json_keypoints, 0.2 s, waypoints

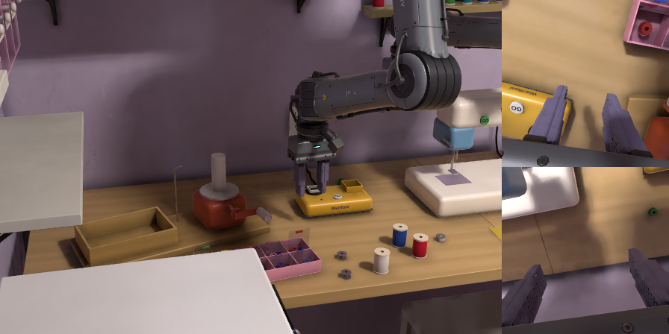R 463 16 205, 0 0 -100, 0 100 0, 94. L 222 328 112, 1 0 -100, -11 99 0, 42. Base. Camera -1096 752 748, 90 -20 -39, -22 -98 -1
{"right": {"points": [462.7, 15.8, 325.2, 462.7, -41.3, 205.3, 462.8, 72.7, 205.2]}, "left": {"points": [221.3, 328.1, 231.5, 218.4, 358.3, 111.4, 225.4, 297.0, 111.6]}, "base": [0.0, 0.0, 0.000]}

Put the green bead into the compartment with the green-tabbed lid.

{"right": {"points": [462.8, 15.6, 325.3, 462.8, -41.4, 205.3, 462.8, 72.6, 205.3]}, "left": {"points": [265.4, 298.6, 231.7, 262.5, 328.9, 111.6, 269.7, 267.6, 111.8]}}
